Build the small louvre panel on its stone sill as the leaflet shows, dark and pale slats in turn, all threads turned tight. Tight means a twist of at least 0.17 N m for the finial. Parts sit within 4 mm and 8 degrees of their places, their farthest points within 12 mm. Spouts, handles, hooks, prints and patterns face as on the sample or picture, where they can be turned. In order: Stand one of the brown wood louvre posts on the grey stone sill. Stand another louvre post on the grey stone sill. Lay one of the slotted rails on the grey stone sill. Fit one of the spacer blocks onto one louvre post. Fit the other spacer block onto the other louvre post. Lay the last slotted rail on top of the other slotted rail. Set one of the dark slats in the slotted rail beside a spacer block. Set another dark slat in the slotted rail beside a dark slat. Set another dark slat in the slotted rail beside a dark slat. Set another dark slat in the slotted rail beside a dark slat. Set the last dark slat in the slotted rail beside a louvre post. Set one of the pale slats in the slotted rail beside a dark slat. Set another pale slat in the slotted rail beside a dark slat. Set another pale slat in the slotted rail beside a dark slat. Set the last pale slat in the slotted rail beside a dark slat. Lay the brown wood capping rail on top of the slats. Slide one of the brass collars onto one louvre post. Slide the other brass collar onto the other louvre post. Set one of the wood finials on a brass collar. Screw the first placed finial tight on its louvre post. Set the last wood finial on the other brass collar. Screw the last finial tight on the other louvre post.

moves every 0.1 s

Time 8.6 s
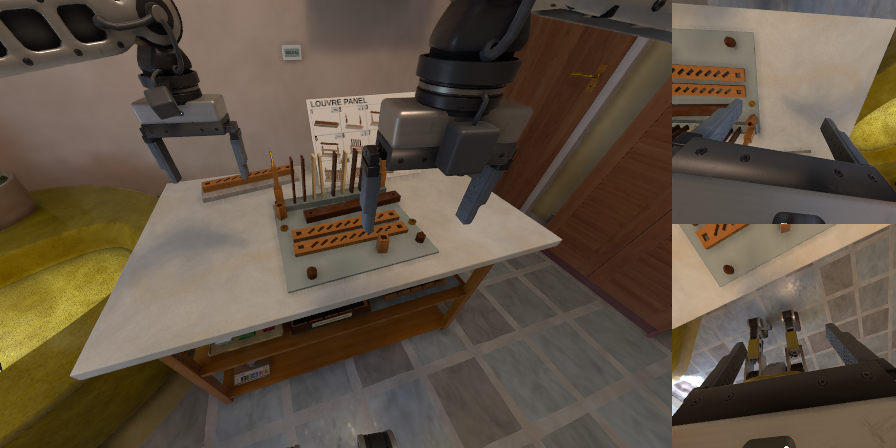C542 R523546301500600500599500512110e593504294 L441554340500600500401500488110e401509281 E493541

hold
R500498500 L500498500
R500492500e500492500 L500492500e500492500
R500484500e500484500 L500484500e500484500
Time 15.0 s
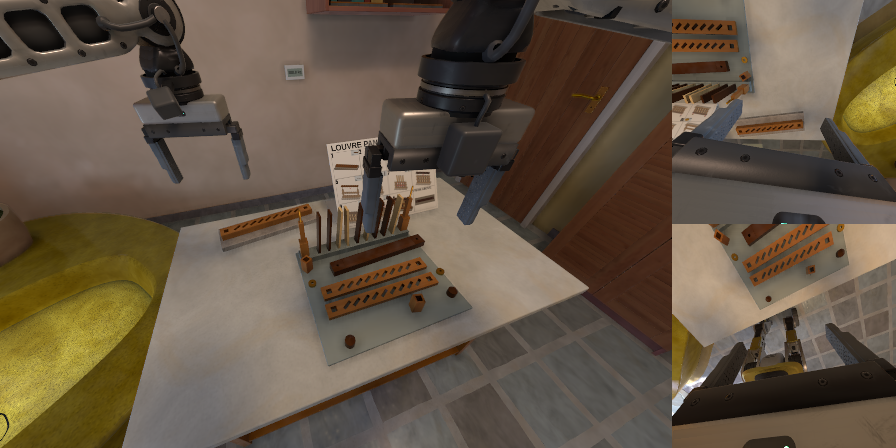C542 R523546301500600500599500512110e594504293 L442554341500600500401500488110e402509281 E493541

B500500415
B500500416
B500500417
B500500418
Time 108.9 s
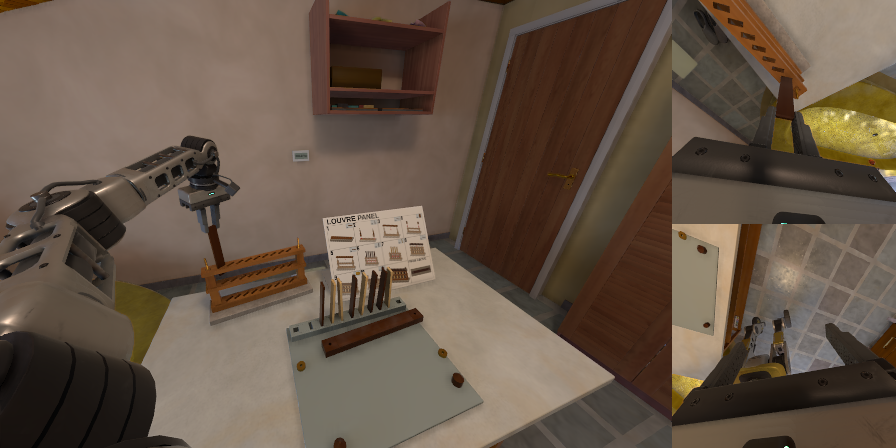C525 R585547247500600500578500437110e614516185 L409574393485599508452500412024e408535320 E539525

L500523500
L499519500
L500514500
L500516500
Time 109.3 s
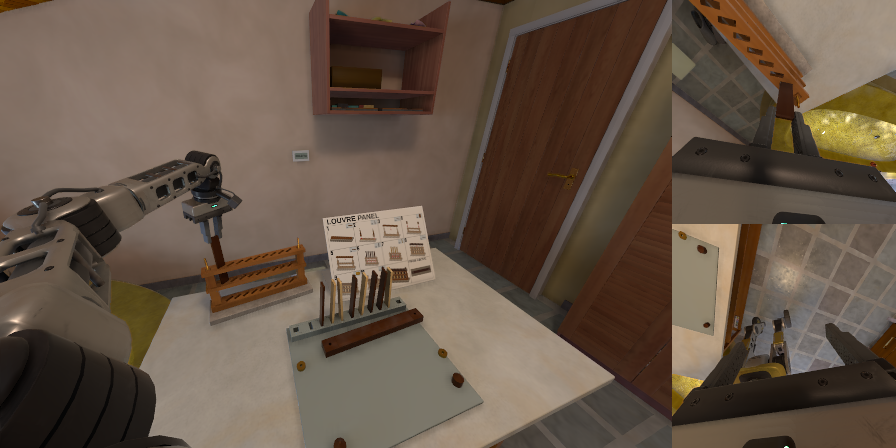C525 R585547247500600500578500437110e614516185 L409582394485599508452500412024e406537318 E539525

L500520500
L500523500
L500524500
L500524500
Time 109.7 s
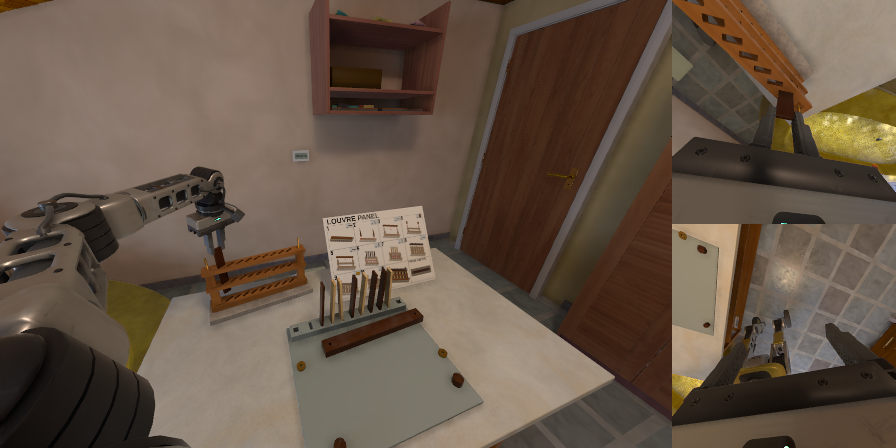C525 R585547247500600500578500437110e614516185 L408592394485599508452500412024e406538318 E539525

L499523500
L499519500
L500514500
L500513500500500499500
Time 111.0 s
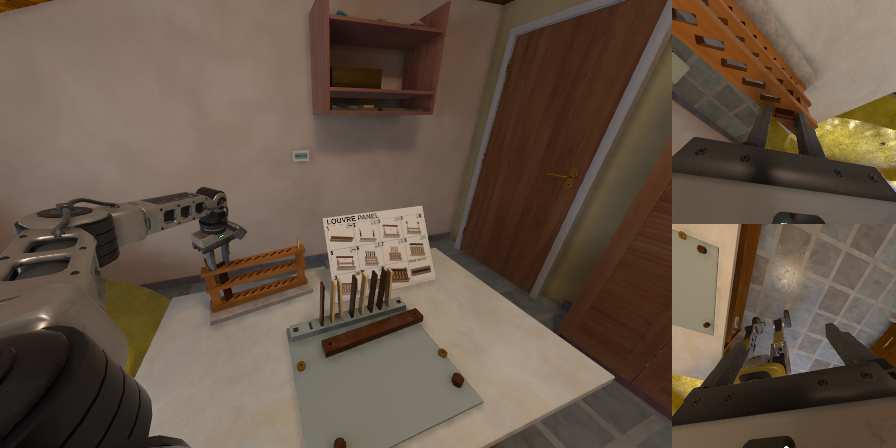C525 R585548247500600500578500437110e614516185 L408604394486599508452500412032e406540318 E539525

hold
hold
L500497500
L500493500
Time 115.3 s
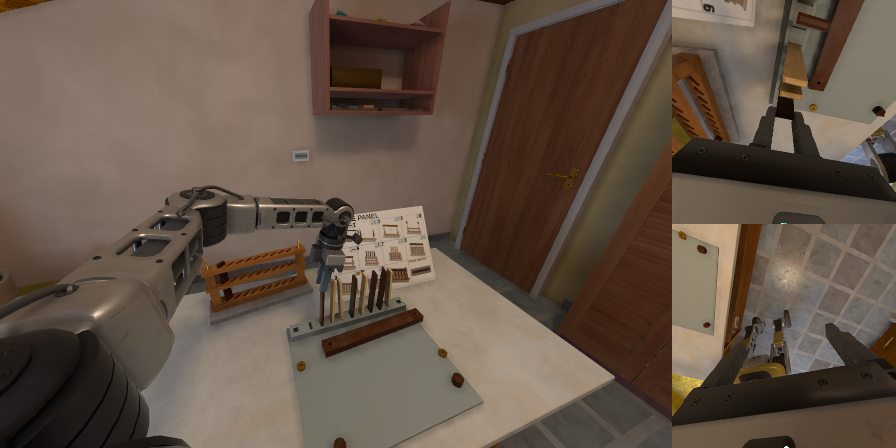C525 R585547247500600500578500437110e614516185 L488606372479597493532500405024e440539336 E539525

L500500500
L500500500500500499493
hold
hold
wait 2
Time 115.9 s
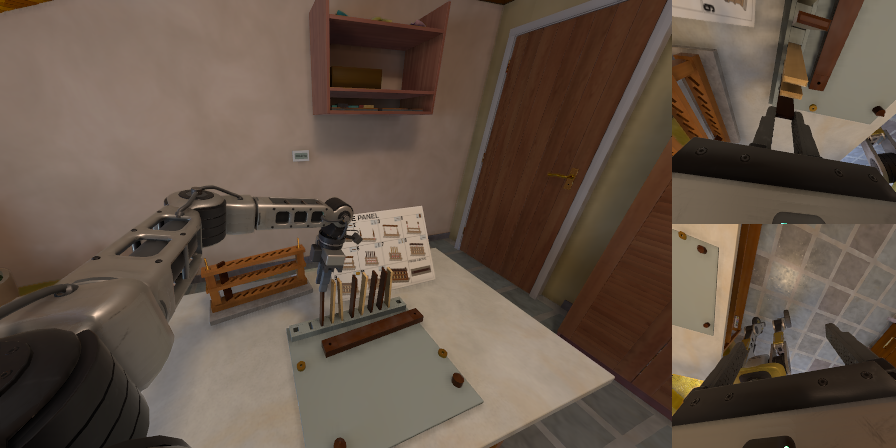C525 R585547247500600500578500437110e614516185 L488606372479598493532500405024e440539336 E539525

L501495500
L501487500
L501476501
L501467501
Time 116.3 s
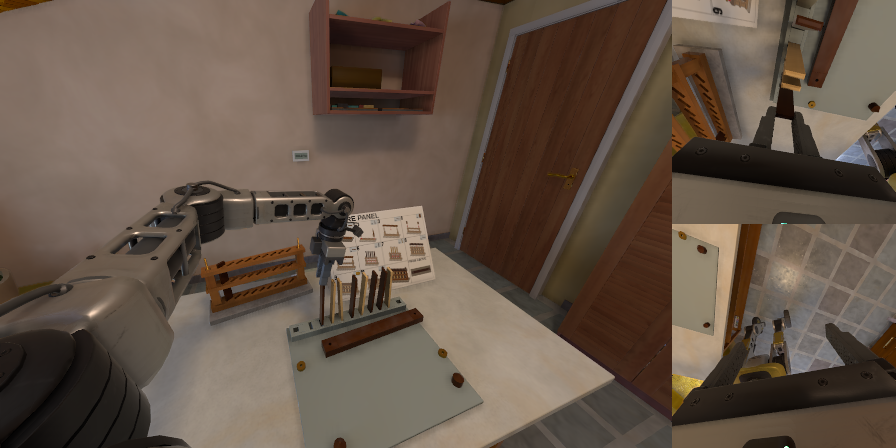C525 R585547247500600500578500437110e614516185 L488601372480598493532500405024e440537336 E539525

L496460502500502500500
L489456505500504500500
L478458509500508500500
L469463512500510500500
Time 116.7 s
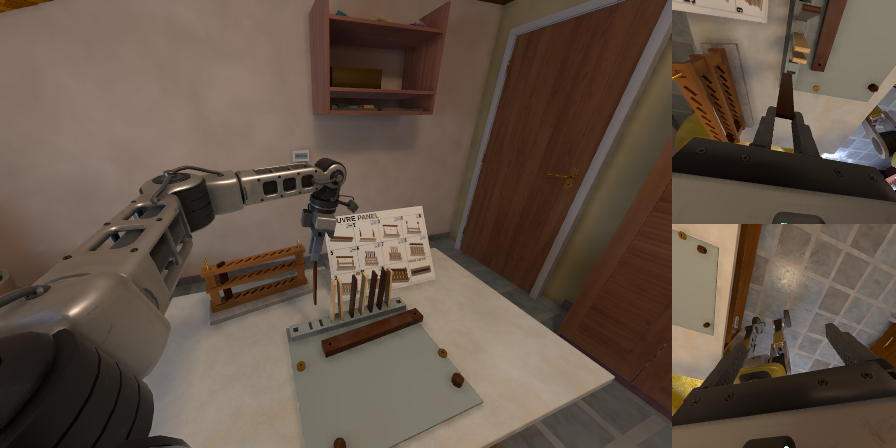C525 R585548247500600500578500437110e614516185 L483583374480598495526500403024e436532335 E539525

L463469515500512500500
L459473517500514500500
L457477518500515500500
L455480518500516500500
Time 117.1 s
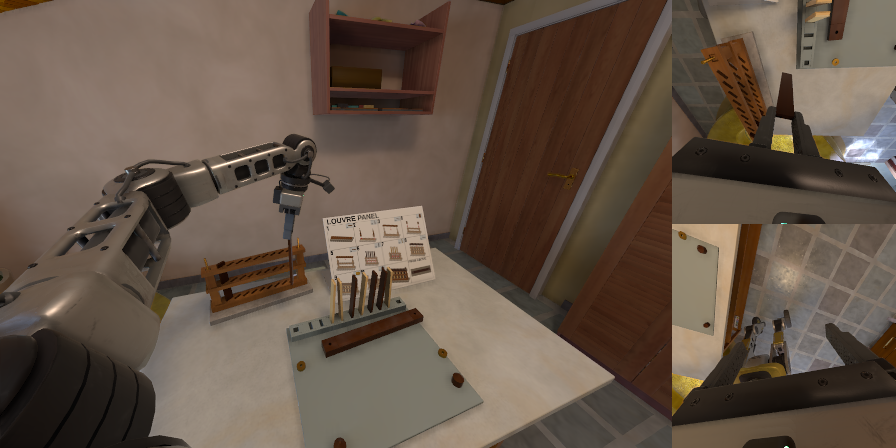C525 R585548247500600500578500437110e614516185 L466571381480598499506500400024e427529331 E539525

L454484519500516500500
L454486519500516500500e484496491
L454486519500516499500
L454486519500517499500
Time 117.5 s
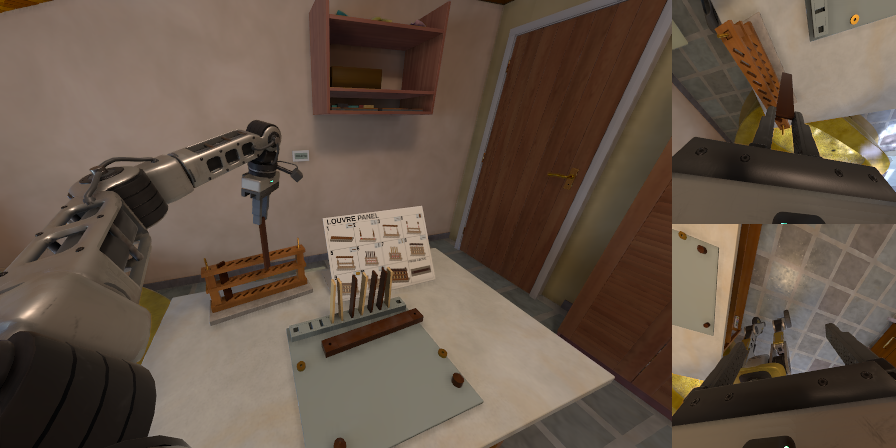C525 R585548247500600500578500437110e614516185 L444563390482598503480500402024e420528328 E539525

L454487519500517500500
L455488519500516500500
L458492517500515500500
L464497515500514500500
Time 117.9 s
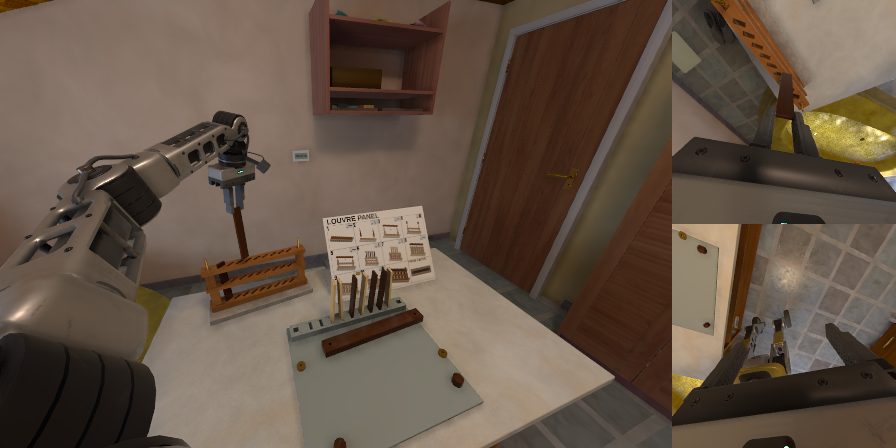C525 R585548247500600500578500437110e614516185 L425559397484598507458500409024e419528327 E539525

L476503510500509500500
L489507505500505500500
L496506502
hold
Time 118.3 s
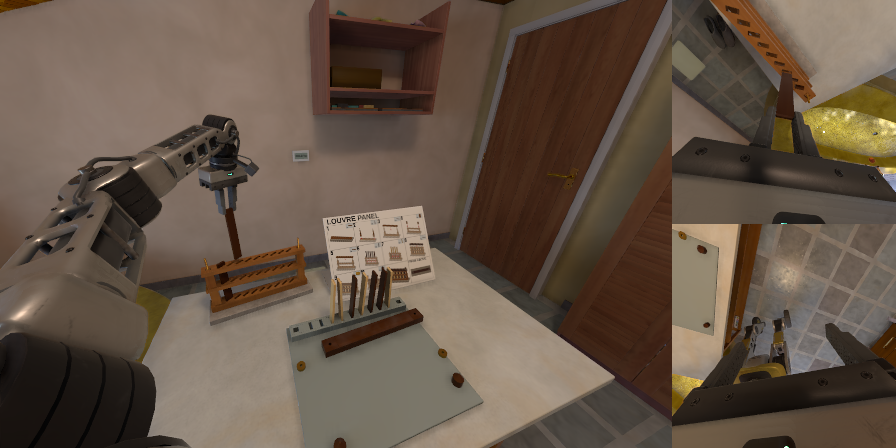C525 R585548247500600500578500437110e614516185 L420561400484598508452500412024e419528327 E539525

hold
hold
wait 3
L500505500
L500509500
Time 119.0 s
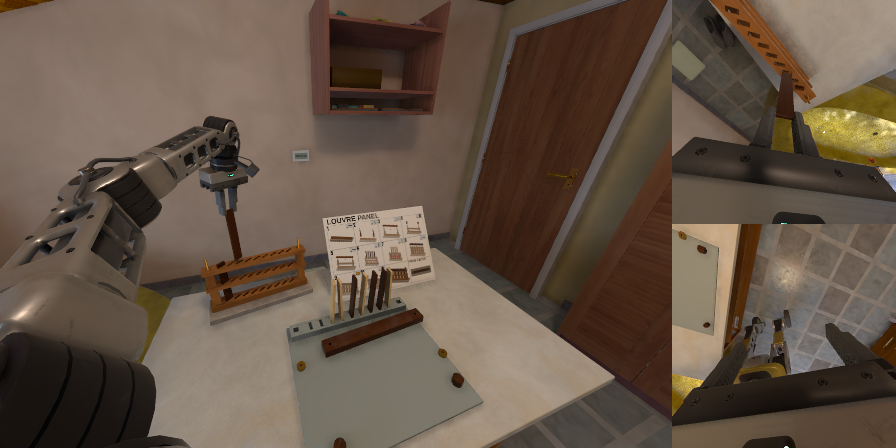C525 R585548247500600500578500437110e614516185 L420563400484598508452499412024e419528327 E539525

L500510500
L500508500501500499500
L500509500
L500512500
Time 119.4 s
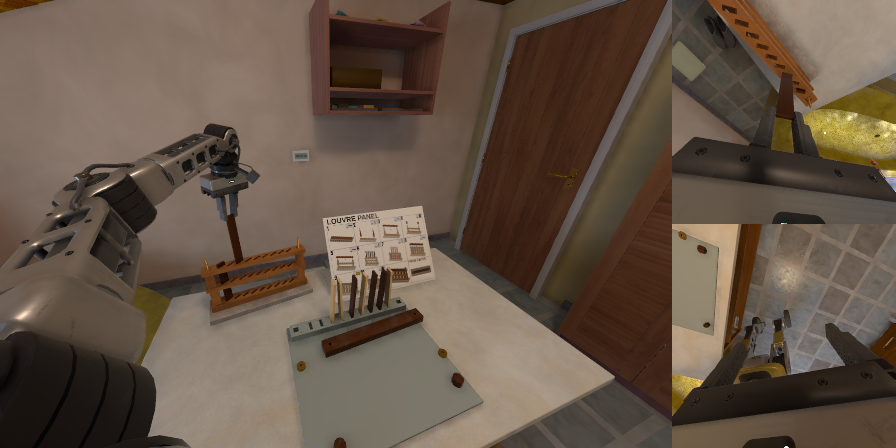C525 R585548247500600500578500437110e614516185 L420567400485598509452501412024e417530326 E539525

L500518500
L500523500
L500525500
L500524500
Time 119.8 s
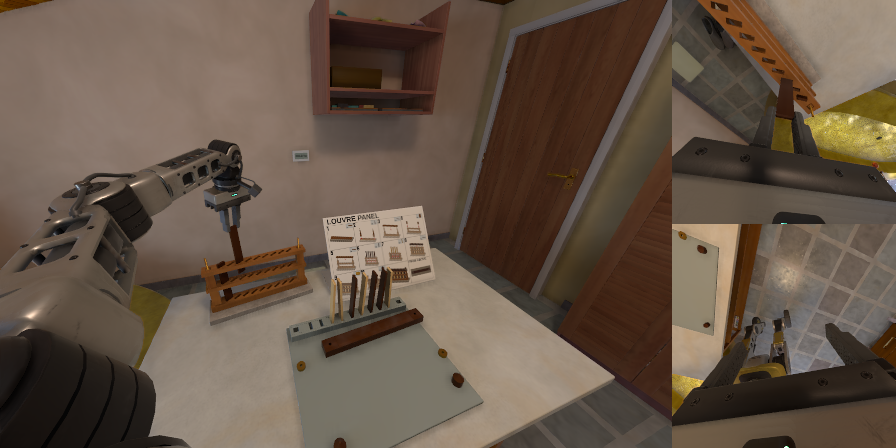C525 R585548247500600500578500437110e614516185 L420576400485598509452501412024e415533325 E539525

L500519500
L500514500
L500515500
L500520500
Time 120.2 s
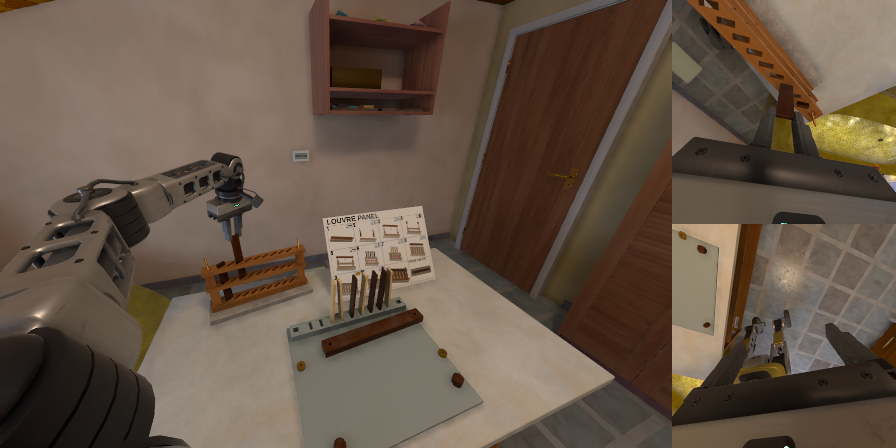C525 R585548247500600500578500437110e614516185 L420584400485598509452501412024e414535325 E539525

L500524500
L500525500
L500524500
L500523500
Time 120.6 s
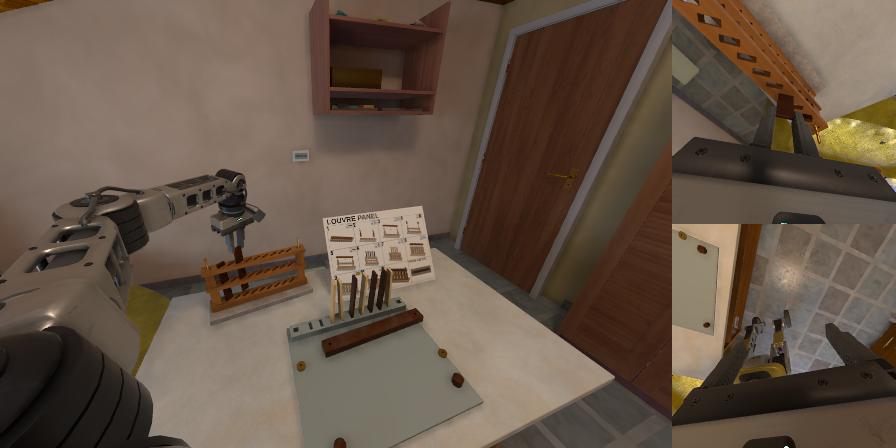C525 R585548247500600500578500437110e614516185 L420594400485598509452501412024e413537324 E539525

L500518500
L500513500
L500513500
L499515499
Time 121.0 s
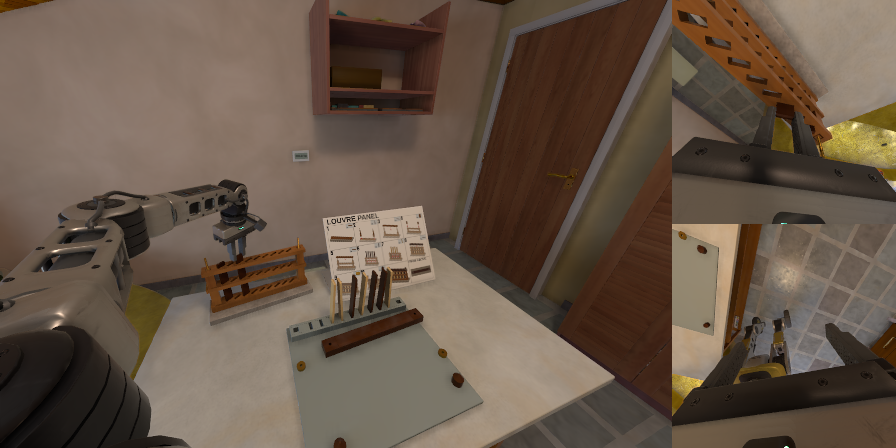C525 R585548247500600500578500437110e614516185 L420600400485598509452501412024e414539325 E539525

L499512500
L500507500
hold
hold
L500501500
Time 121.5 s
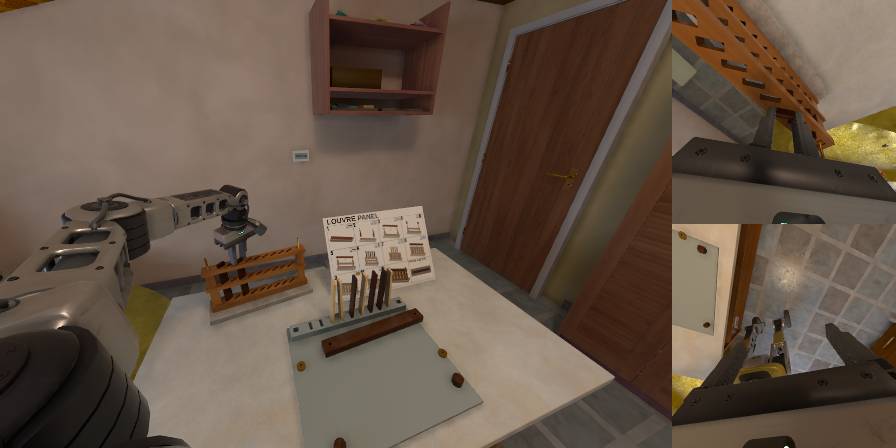C525 R585548247500600500578500437110e614516185 L420603400485598509452501412024e414540325 E539525

hold
L500501500500500500510
L500501500500500500508
hold
hold
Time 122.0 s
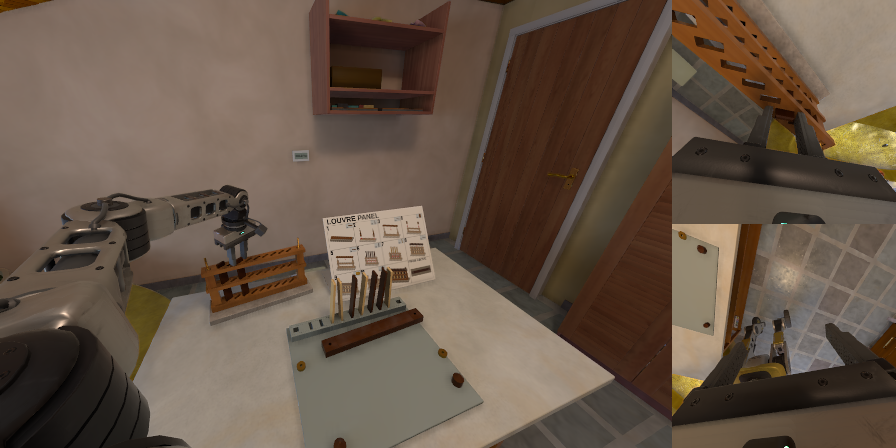C525 R585548247500600500578500437110e614516185 L420604399485598509452501412032e414540325 E539525

L500499500
L500497500
L500493500
L500486500
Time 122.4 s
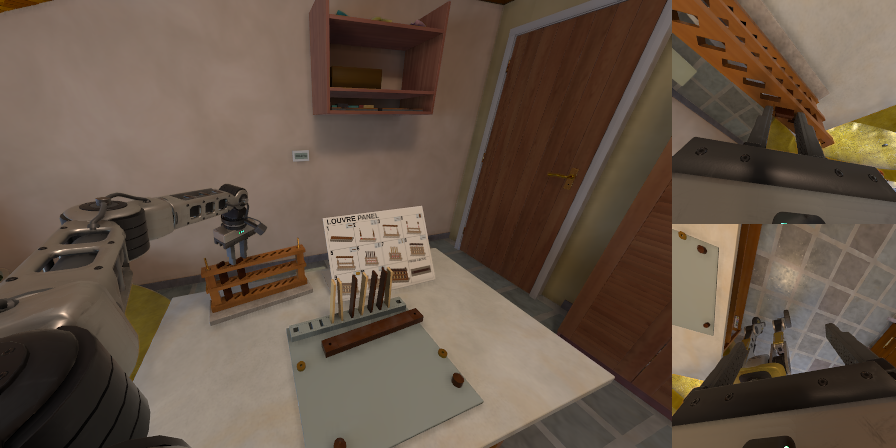C525 R585548247500600500578500437110e614516185 L420602399485598509452501412032e414540324 E539525

L501481500
L509480498500498499500
L520482495499495497505
Re500500499 L533486493499491495500e503493502
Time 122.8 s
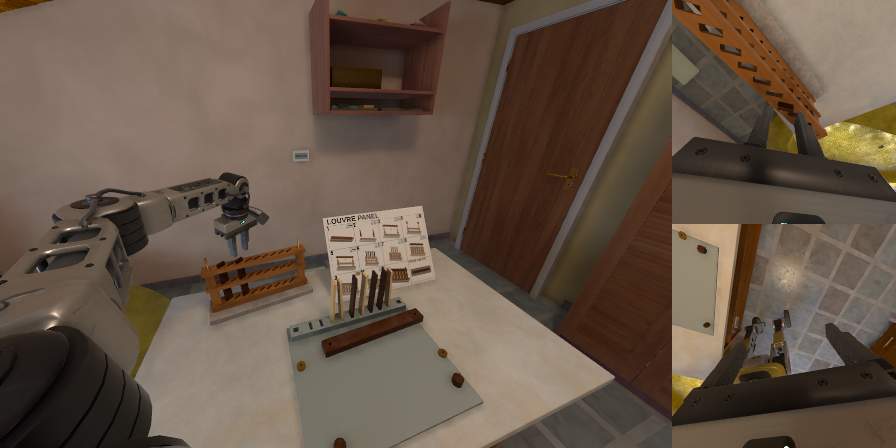C525 R585548247500600500578500437110e614516185 L424594399487599508455501411036e413538324 E539525

L545491491499489493500
L551496489499487492500
L553499489499487492500
L553500489499487492500
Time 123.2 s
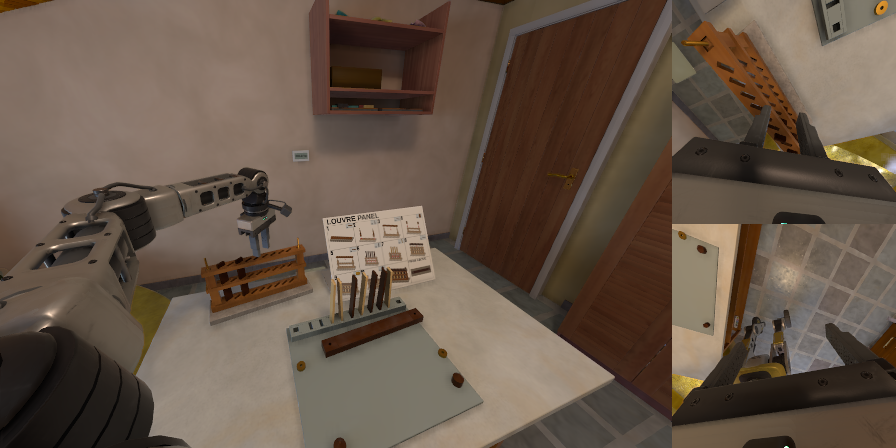C525 R585548247500600500578500437110e614516185 L442592395495600506470504405037e416536326 E539525

L553500489499487492500
L552500489499486492500
L552499490499486492500
L552500490499487492500e514497507
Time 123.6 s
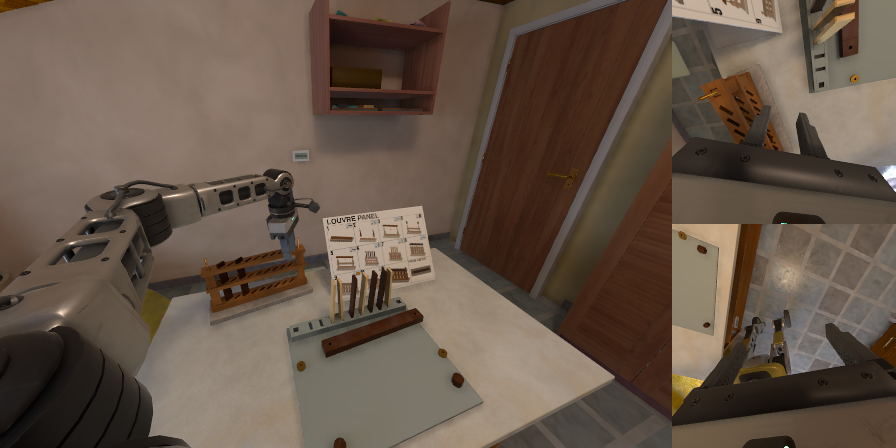C525 R585547247500600500578500437110e614516185 L467592390506600505493505400037e421536329 E539525

L553499490499487491500e515495507
L552499490499487491500
L552499490499486492500
L552500490499486492500
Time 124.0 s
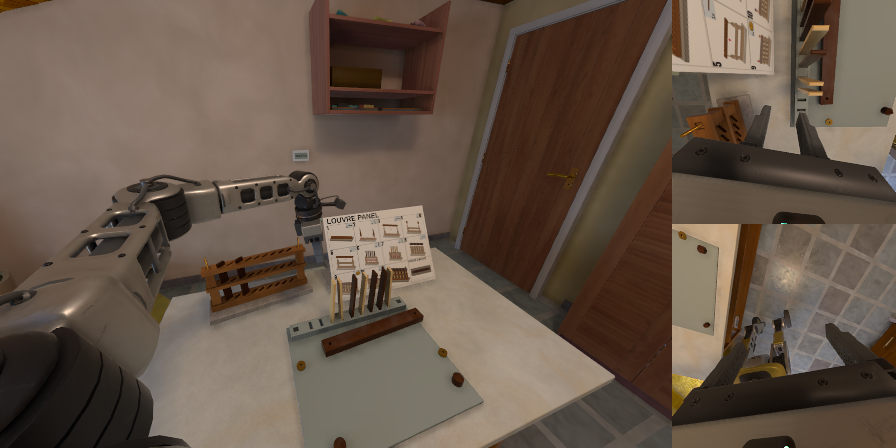C525 R585547247500600500578500437110e614516185 L490591386517598506513503401037e428534332 E539525

L551501490499487492500
L546505491499488493500
L539508492500490494500
L525511495500494495500
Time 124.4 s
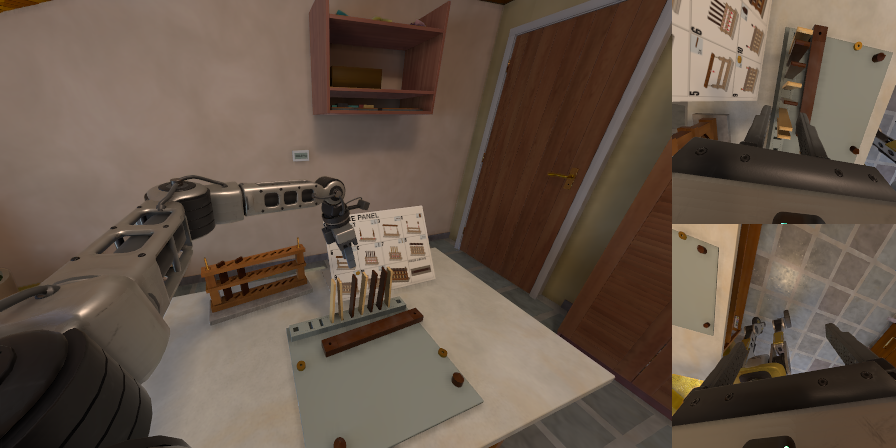C525 R585547247500600500578500437110e613516185 L510593382526596508530500405037e437535335 E539525

L512510498500497497500
L504506500
hold
hold
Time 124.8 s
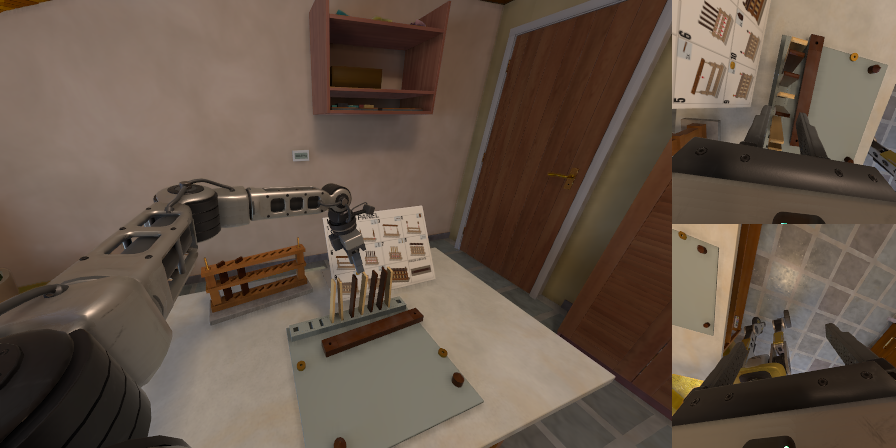C525 R585547247500600500578500437110e614516185 L513596381528596509533499406037e438537336 E539525

hold
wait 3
L500506500
L500513499
L500519499501500500500
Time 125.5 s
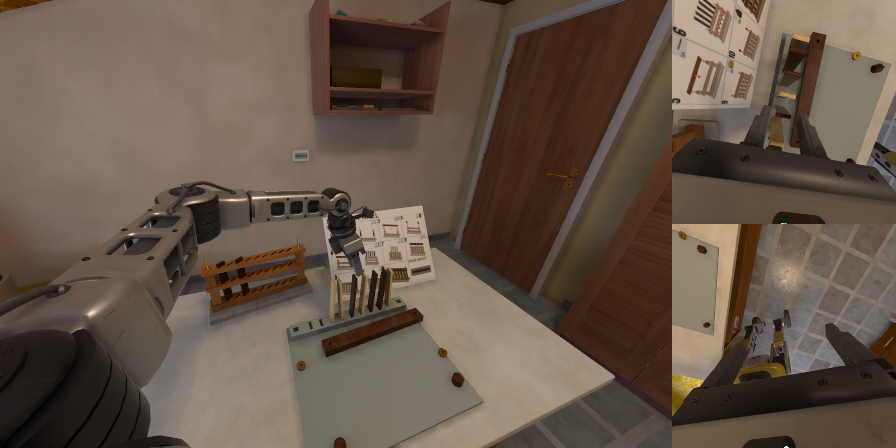C525 R585547247500600500578500437110e614516185 L513599381528595509533500405037e438537336 E539525

L500520499
L500516499
L500510500
L500505500
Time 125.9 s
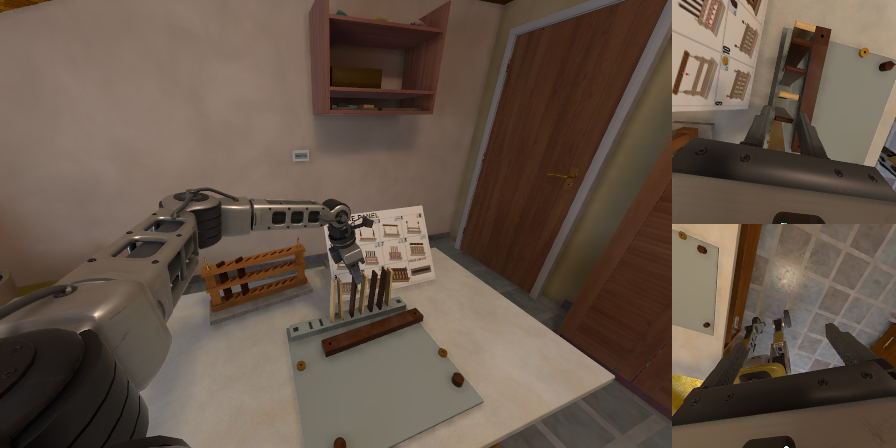C525 R585547247500600500578500437110e614516185 L513605381528595510533500406037e438540336 E539525

hold
hold
L500500500500501500482
hold
L500500500500500500500
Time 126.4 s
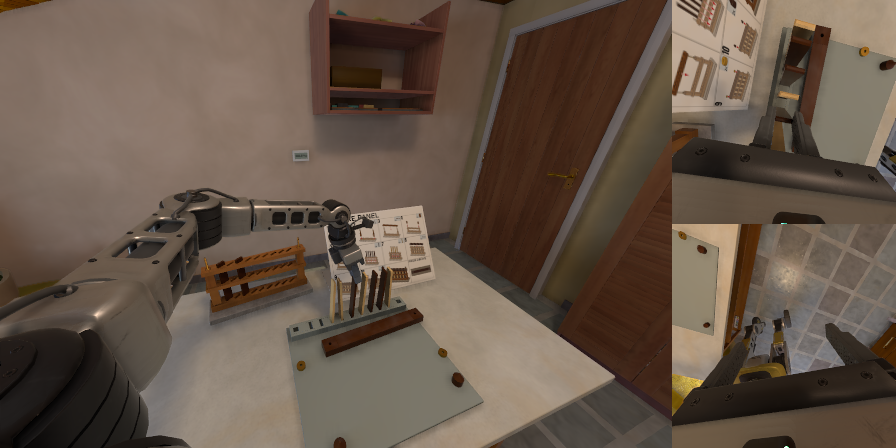C525 R585547247500600500578500437110e614516185 L513605381528595510532500405024e438540336 E539525

hold
hold
L500500500500500500493
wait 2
L500494500
L500487500
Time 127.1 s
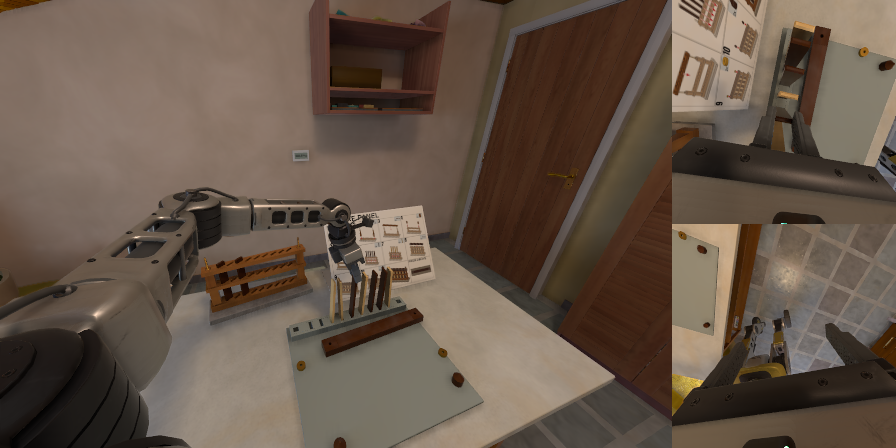C525 R585547247500600500578500437110e614516185 L513605381528595510532500405024e438540336 E539525

L501476500
L501467501e499486499
L498458503500497500500e499481499
L494453506500494500500e497482498
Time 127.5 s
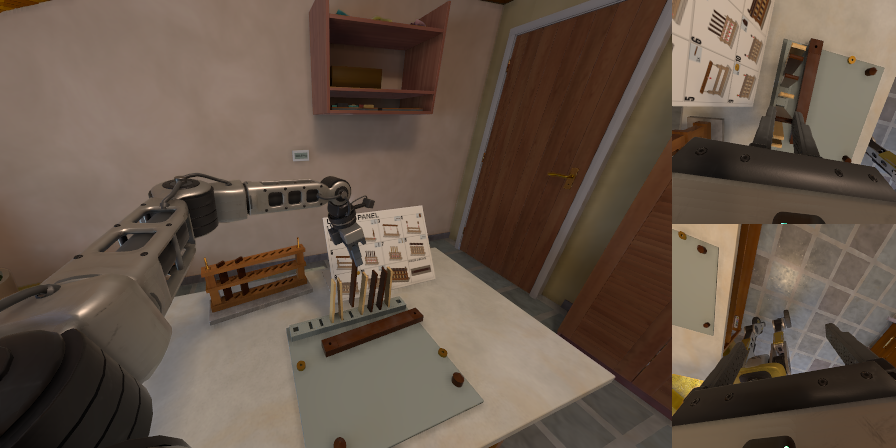C525 R585547247500600500578500437110e613516185 L513591381528595511534500406024e437534335 E539525

L488455511500488500500
L483462515500484500500
L481471518500482500500
L480479518500481500500
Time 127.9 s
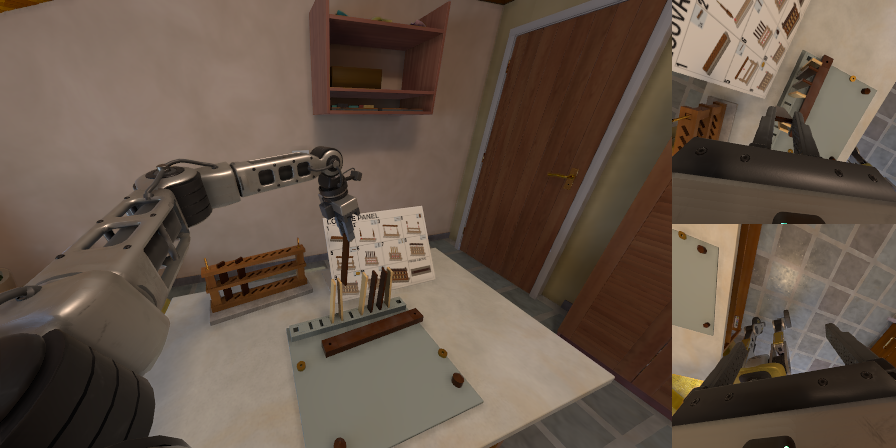C525 R585548247500600500578500437110e614516185 L506575387526595516553500415024e435529334 E539525

L480485518500480500500
L480488518501481500500
L480491518501481500500
L480492518501481500500
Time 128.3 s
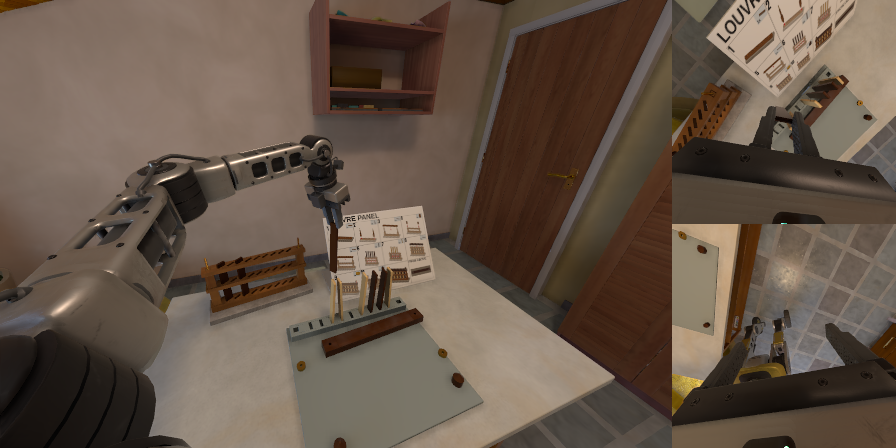C525 R585547247500600500578500437110e614516185 L497569396519595524577500436024e434528334 E539525

L480494517500481500500
L479495517500481500500
L479495515500482500500
L479495513501481500500
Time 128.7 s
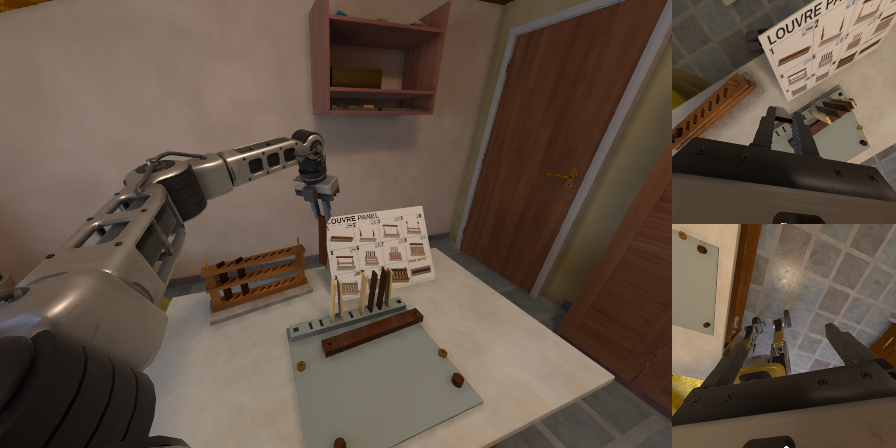C525 R585547247500600500578500437110e614516185 L489567402513595528590500457024e434527333 E539525

L478495512501481500500
L477495511501481500500
L477496509500481500500
L476496507500481500500
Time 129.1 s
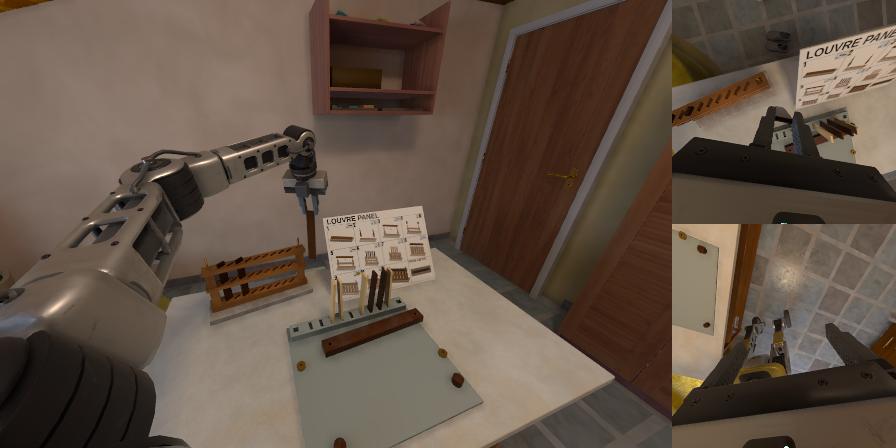C525 R585547247500600500578500437110e614516185 L478565407504595532599500488024e433526333 E539525

L476495506500481501500
L476495505501481501500
L476495504501482500500
L475495503500482500500e496495497
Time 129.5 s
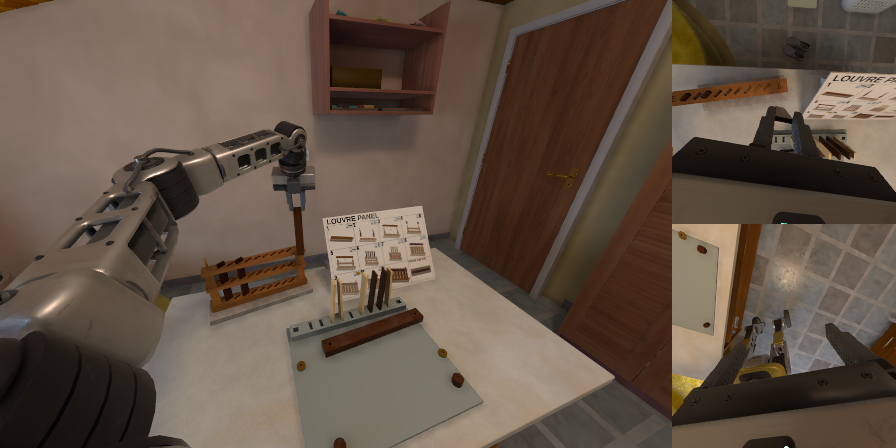C525 R585547247500600500578500437110e614516185 L467563409495595532599500515024e431526332 E539525

L474495502500481500500
L475494502501481500500
L475495501501481501500
L474495499500481501500
